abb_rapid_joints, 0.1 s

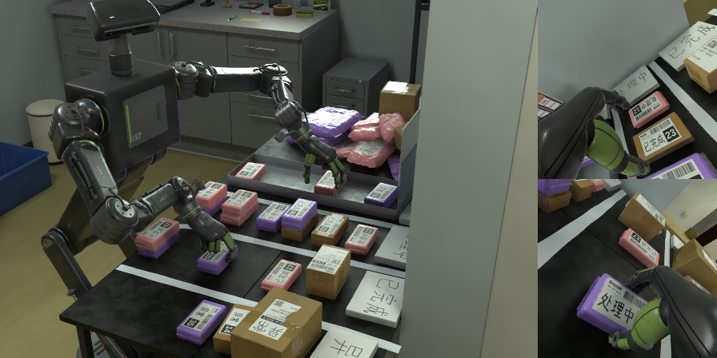R joints 61 25 -109 122 10 -88 102, 350 -21 33, 7 1 -100, 99 14 7, 62, tips 15 7 125, 24 84 126, 6 84 125, -10 42 56, -22 41 51. L joints 72 63 -80 114 42 -68 67, 518 281 182, 8 1 -100, -99 -14 -8, 84, tips 15 3 124, 24 -96 126, 7 -97 125, -10 -40 66, -21 -39 60. Torso joints 413. Base. Camera 1377 -1248 1073, -51 74 -45, 83 56 -2
T_ROB_R: MoveAbsJ [61.2,24.6,-108.9,122.2,10.2,-87.6,101.8], vmax, fine, tool0;
T_ROB_R: g_MoveTo 61.9;
T_ROB_R: Set_thumb [15.3,7.5,124.6];
T_ROB_R: Set_index [23.9,84.4,125.5];
T_ROB_R: Set_middle [6.3,84.4,125.3];
T_ROB_R: Set_ring [-10.0,41.9,56.3];
T_ROB_R: Set_little [-21.7,41.2,50.8];
T_ROB_L: MoveAbsJ [72.4,62.8,-80.4,114.1,42.5,-68.2,67.1], vmax, fine, tool0;
T_ROB_L: g_MoveTo 84.4;
T_ROB_L: Set_thumb [15.0,3.0,124.3];
T_ROB_L: Set_index [23.6,-96.2,125.5];
T_ROB_L: Set_middle [6.6,-96.7,125.3];
T_ROB_L: Set_ring [-10.0,-40.2,65.8];
T_ROB_L: Set_little [-21.3,-39.1,59.5];
Set_torso [412.8];
Set_base [0.0,0.0,0.0];

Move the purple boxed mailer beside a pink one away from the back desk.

T_ROB_R: MoveAbsJ [59.7,24.6,-109.7,120.3,8.3,-86.0,102.1], vmax, fine, tool0;
T_ROB_R: g_MoveTo 47.4;
T_ROB_R: Set_thumb [17.2,42.1,118.5];
T_ROB_R: Set_index [22.6,67.2,123.7];
T_ROB_R: Set_middle [6.3,66.0,121.4];
T_ROB_R: Set_ring [-10.5,41.4,56.9];
T_ROB_R: Set_little [-21.3,41.2,50.7];
T_ROB_L: g_MoveTo 84.9;
T_ROB_L: Set_thumb [15.0,3.6,124.3];
T_ROB_L: Set_middle [6.6,-97.0,125.3];
T_ROB_L: Set_ring [-10.0,-40.1,65.9];
T_ROB_L: Set_little [-21.0,-39.2,59.6];
